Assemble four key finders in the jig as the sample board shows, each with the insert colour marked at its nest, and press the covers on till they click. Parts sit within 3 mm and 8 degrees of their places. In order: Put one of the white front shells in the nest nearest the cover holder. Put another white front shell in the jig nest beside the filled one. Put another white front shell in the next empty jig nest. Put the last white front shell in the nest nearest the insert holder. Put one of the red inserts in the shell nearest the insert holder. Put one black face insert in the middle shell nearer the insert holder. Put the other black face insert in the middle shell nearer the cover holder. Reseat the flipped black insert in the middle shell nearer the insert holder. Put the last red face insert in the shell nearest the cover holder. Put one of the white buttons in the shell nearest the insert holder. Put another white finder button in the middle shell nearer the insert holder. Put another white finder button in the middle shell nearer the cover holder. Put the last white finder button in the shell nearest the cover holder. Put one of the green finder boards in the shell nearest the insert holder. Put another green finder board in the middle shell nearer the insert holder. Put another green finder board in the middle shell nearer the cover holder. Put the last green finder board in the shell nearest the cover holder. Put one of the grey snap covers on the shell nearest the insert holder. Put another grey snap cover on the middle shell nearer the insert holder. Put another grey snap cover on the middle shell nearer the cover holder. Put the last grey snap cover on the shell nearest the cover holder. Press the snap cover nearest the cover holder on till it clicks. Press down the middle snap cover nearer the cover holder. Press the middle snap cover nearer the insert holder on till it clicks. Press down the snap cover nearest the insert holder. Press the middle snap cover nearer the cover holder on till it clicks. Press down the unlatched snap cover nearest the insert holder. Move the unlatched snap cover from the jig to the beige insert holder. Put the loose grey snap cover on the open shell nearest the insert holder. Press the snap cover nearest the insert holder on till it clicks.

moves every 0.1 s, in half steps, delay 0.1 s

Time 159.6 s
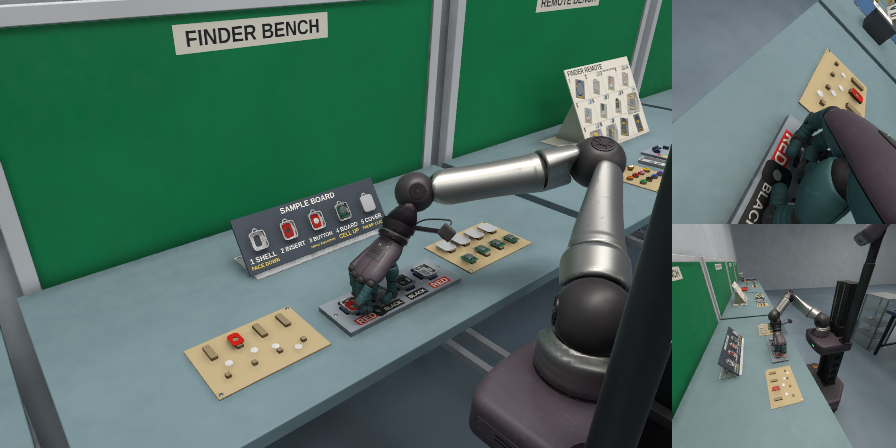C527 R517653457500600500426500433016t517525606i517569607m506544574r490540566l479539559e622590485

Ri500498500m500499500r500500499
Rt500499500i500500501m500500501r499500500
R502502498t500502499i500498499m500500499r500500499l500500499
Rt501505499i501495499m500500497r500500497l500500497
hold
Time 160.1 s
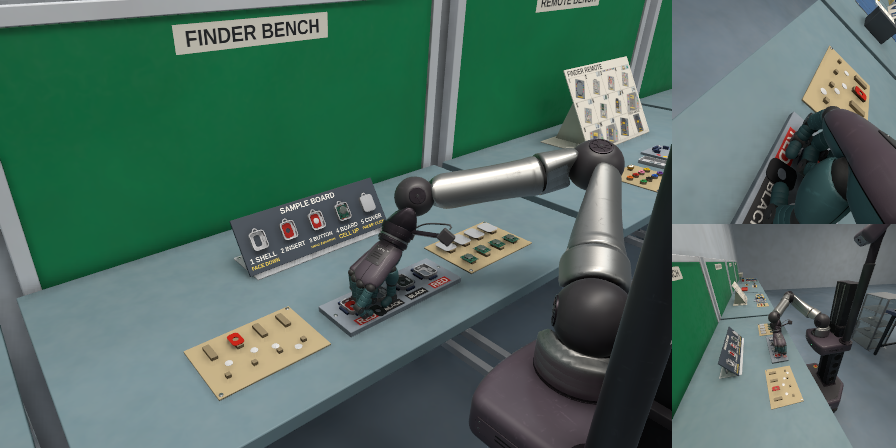C527 R516654457500600500426500433014t517526606i517567607m506543574r490540566l479539559e622591485

Rm500500497r500500497
R500498498t500503499i500497499m500500497r500500497l501500498
Rm500500497l501501498
Rt500503499m500500497r500500497l501501498
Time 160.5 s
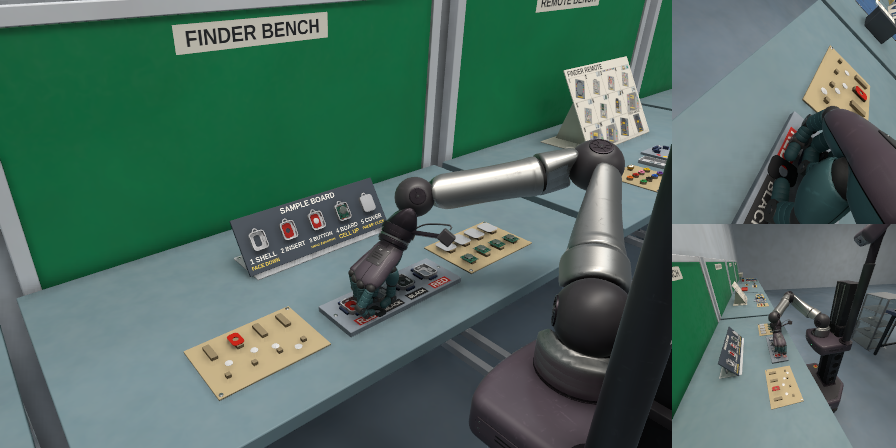C527 R517655457500600500426500433009t517529606i518564607m506543570r490540562l479539556e622591485

R500494498t501504499i501496499m500500497r500500497l500500498
R500490500m500500497l500500498
R502476502t500504499i501495499m500500497r500501497l500500498
R503466509500502500500l500501498
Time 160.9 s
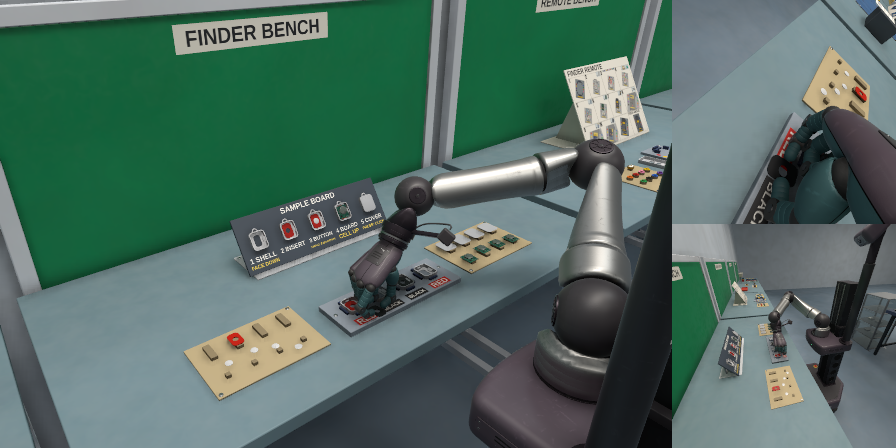C527 R516654456500600500426500433009t518530606i518564607m506543566r490540559l479540553e622591485

R505462535500508500500m500501498
R506468564500514500500
R506480576500516500500t500505498m500501499r499502499l500501499
R506490566500514500500
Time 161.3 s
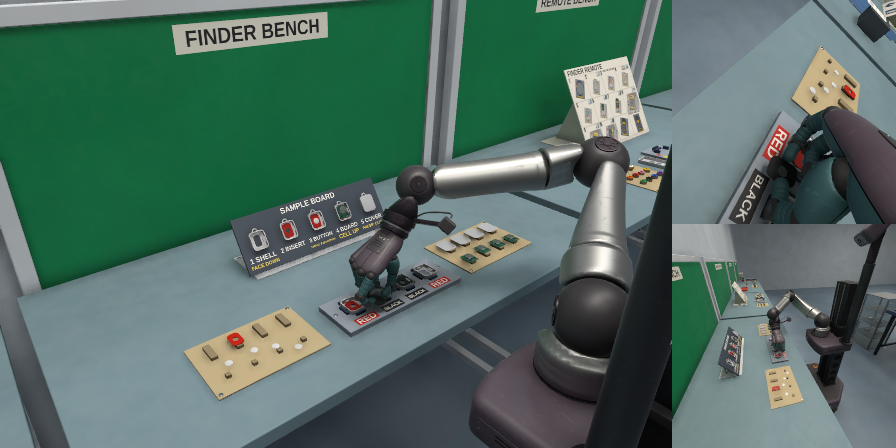C527 R517649461500600500424500436009t518530607i518563608m506544563r490541557l479541552e624589484

R506496541500510500500
R503498521
hold
hold
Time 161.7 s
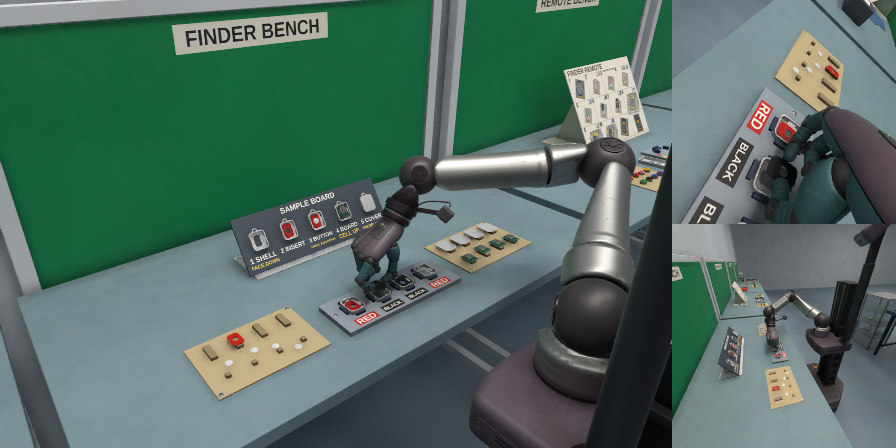C527 R518648469500600499420499441009t517530607i518564608m506544563r490542556l478542551e626589483

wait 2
R502510500502502500500
R502518502502504500500e504508503
R502524502
R502520500t500504498i500496498
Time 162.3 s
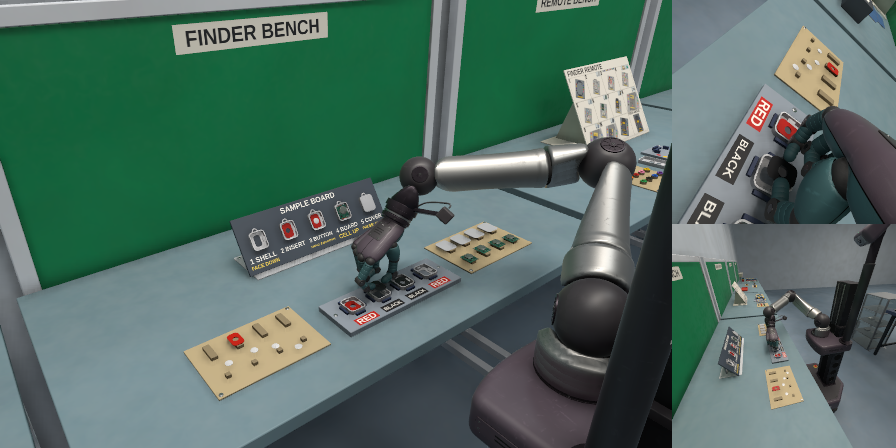C527 R518649470500600500419500441009t517530607i518564608m506544563r490542556l478542551e626589483

Rt500501500i500499500
R502506498t500499500i500501500
Rt500496501i500503500
Ri500504500
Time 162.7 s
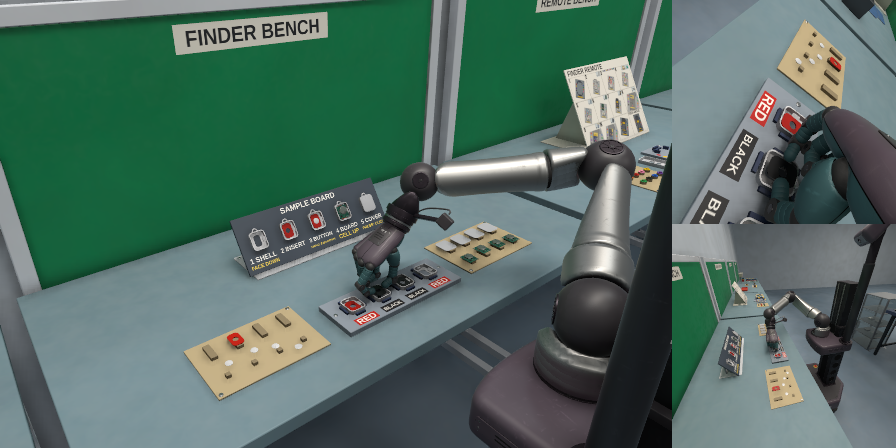C527 R518652470500600500418500442009t517530607i518564608m506544563r490542556l478542551e626591483

Rt500498500m500499505r500498503l500499501
Rt500499499m500499506r500497503
Rl500499501
Rr500500502l500500501
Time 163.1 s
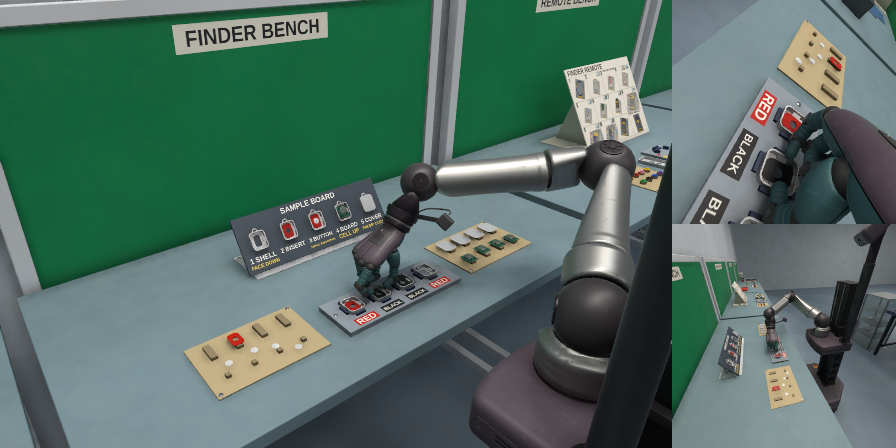C527 R518652470500600500418500442014t517526607i518567608m506543567r490541558l478541552e626591483

Rl501500502
hold
Rr500501501
Rl500500502
R500498498r500500501
R498486498l500499501
R493474495t499497500i499504500m500500501r500500501l500499501
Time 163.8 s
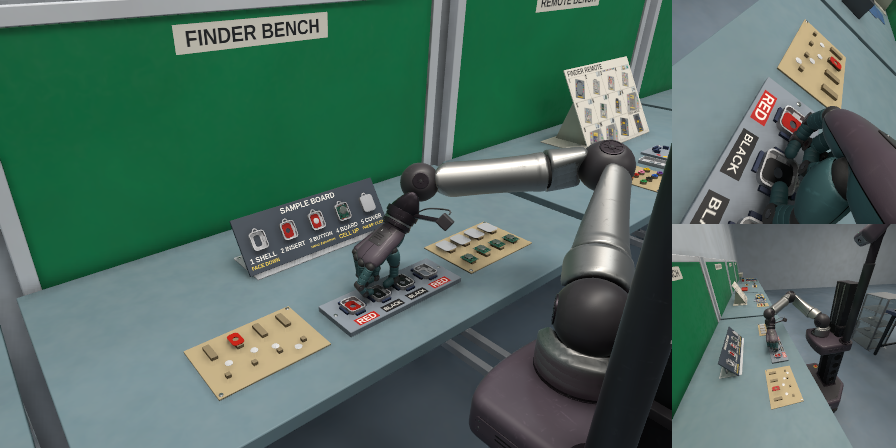C527 R518652470500600500418500442014t517526606i518567608m506543569r490541561l478541555e626591483

R468462483m500500503r500500502l501499503
R442458469i499503500m500500504l501499503
R410462453r500499503
R391470444m500500502r500500502l500500502e390470517
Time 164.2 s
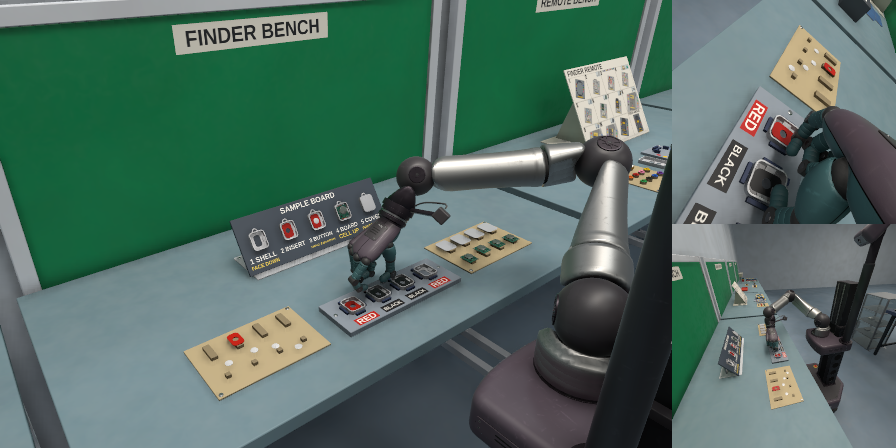C527 R514647469500600500418500442019t517523606i517571608m506543572r490541563l479539558e623588484

R378480436r500500502e374476517
R375486434500498500500m500500501
R373490433r500500501
R373494433
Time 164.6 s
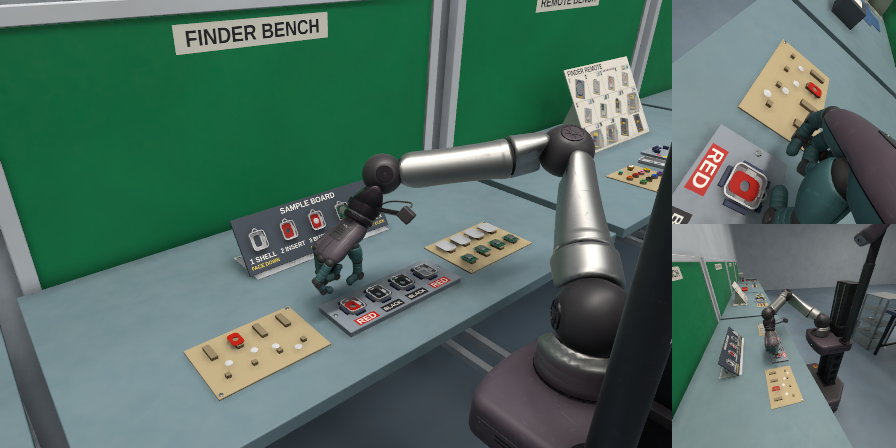C527 R496643460500600500418500442019t516523606i517571608m506543574r490540565l478539559e604583486

R375500434
R375504434e365502485
R375510434
R377516434500498502500
